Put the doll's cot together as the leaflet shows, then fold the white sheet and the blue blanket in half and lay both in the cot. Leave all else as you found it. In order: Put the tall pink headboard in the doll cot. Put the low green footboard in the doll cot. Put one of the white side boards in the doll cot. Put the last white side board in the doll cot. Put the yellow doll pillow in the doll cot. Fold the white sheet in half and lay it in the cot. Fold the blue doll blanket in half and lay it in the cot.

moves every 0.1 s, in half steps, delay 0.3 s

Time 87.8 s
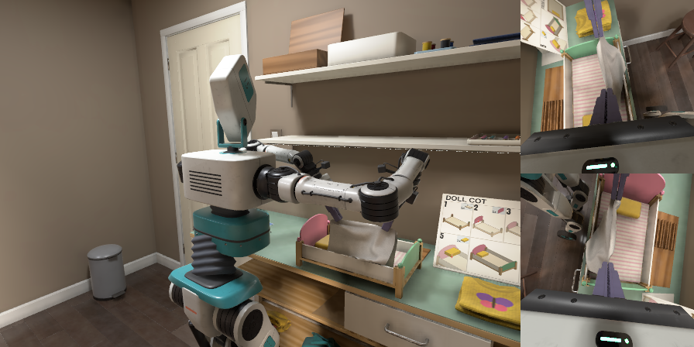C510 R606605514482593532563486577002e570555436 L573605540548584476437514424002e489543612

R537548545507502492500 L537548547506500494500
R535546543507500492500 L535546545506500494500
R533544541506500494500 L533544541506498494500
R531542538506500494500 L531544538506498494500
R529540536507500492500 L529542536506500494500
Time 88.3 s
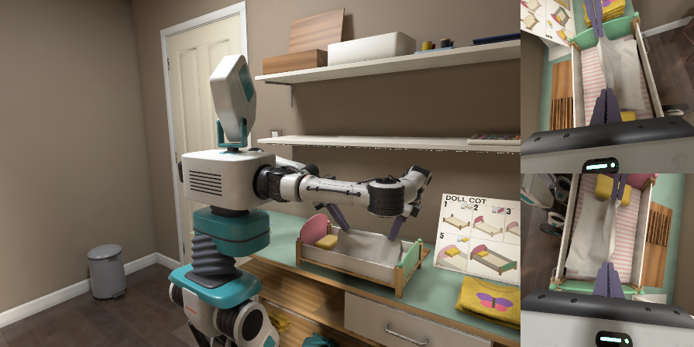C510 R615618525486592537562479576002e575555442 L582618552552583480438521425002e490550613

R529538534506502494500 L529538534506500494500
R528538532506502494500 L528536532506500494500
R526536530506500494500 L526536532506500494500
R524532528506500494500 L522532530506500494500
R520526524506500494500 L518528523504500496500
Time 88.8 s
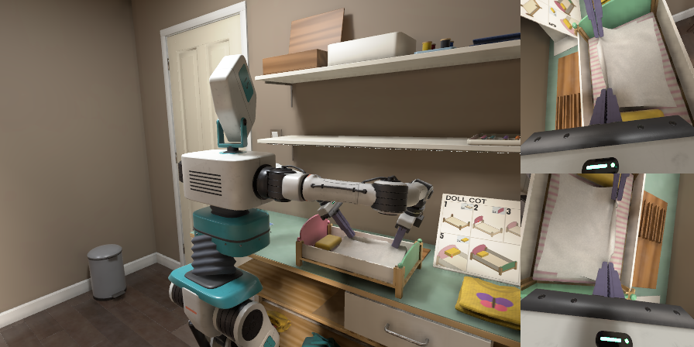C510 R624631536491590542561471574002e582557452 L591630563557581486439530426002e491559611

R511516513 L511516513
L504504504
hold
hold
hold
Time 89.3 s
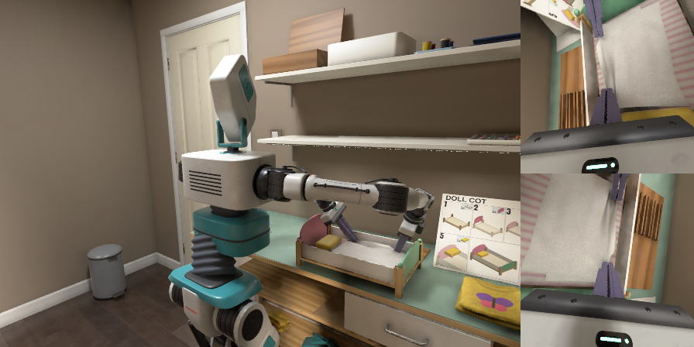C510 R628636541494588546560466573002e584559456 L595636568559580488440533428002e491563610

hold
hold
L502502502
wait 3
R500504500500500500523 L500500500500500498523
R500500500 L500496498
R496480498 L498476496
